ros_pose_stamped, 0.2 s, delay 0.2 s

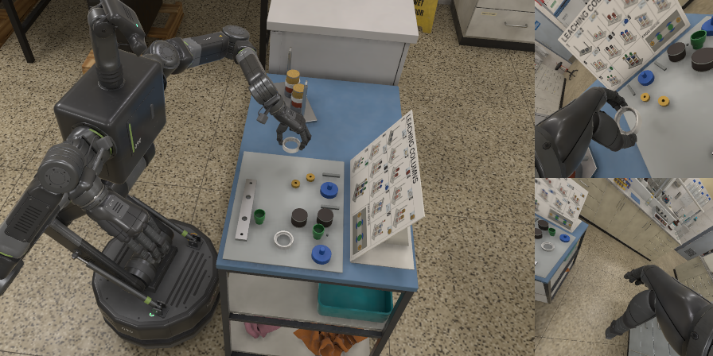R 302 -400 426, 0 0 -100, 100 0 0, 96, tips 15 -12 123, 21 106 124, 4 106 125, -13 107 122, -28 104 102. L 451 276 120, 0 0 -100, -99 -13 0, 52, tips 15 -14 125, 24 -81 126, 6 -80 125, -10 -42 56, -22 -42 51. Base. Camera 708 -855 1283, -18 63 -76, 95 32 3
right_pose: {position: {x: 0.3021, y: -0.4001, z: 0.4264}, orientation: {x: -0.707, y: -0.707, z: 0.001, w: 0.000}}
right_gripper: {position: 0.0960}
right_thumb: {thumb_x: 0.0150, thumb_y: -0.0120, thumb_z: 0.1231}
right_index: {index_x: 0.0211, index_y: 0.1057, index_z: 0.1242}
right_middle: {middle_x: 0.0039, middle_y: 0.1063, middle_z: 0.1253}
right_ring: {ring_x: -0.0125, ring_y: 0.1067, ring_z: 0.1216}
right_little: {little_x: -0.0282, little_y: 0.1044, little_z: 0.1022}
left_pose: {position: {x: 0.4510, y: 0.2763, z: 0.1200}, orientation: {x: -0.751, y: 0.661, z: 0.000, w: 0.000}}
left_gripper: {position: 0.0522}
left_thumb: {thumb_x: 0.0154, thumb_y: -0.0137, thumb_z: 0.1246}
left_index: {index_x: 0.0236, index_y: -0.0814, index_z: 0.1256}
left_middle: {middle_x: 0.0060, middle_y: -0.0804, middle_z: 0.1254}
left_ring: {ring_x: -0.0103, ring_y: -0.0422, ring_z: 0.0561}
left_little: {little_x: -0.0220, little_y: -0.0420, little_z: 0.0507}
base: {forward: 0.0000, left: 0.0000, turn_left: 0.000}

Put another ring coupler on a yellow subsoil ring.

right_pose: {position: {x: 0.3016, y: -0.3996, z: 0.4268}, orientation: {x: -0.707, y: -0.707, z: 0.001, w: 0.000}}
left_pose: {position: {x: 0.4054, y: 0.3672, z: 0.1391}, orientation: {x: -0.771, y: 0.637, z: -0.001, w: -0.002}}
left_gripper: {position: 0.0377}
left_thumb: {thumb_x: 0.0161, thumb_y: -0.0280, thumb_z: 0.1228}
left_index: {index_x: 0.0228, index_y: -0.0747, index_z: 0.1249}
left_middle: {middle_x: 0.0061, middle_y: -0.0721, middle_z: 0.1241}
left_ring: {ring_x: -0.0101, ring_y: -0.0420, ring_z: 0.0564}
left_little: {little_x: -0.0216, little_y: -0.0420, little_z: 0.0506}
base: {forward: -0.0001, left: -0.0001, turn_left: 0.000}
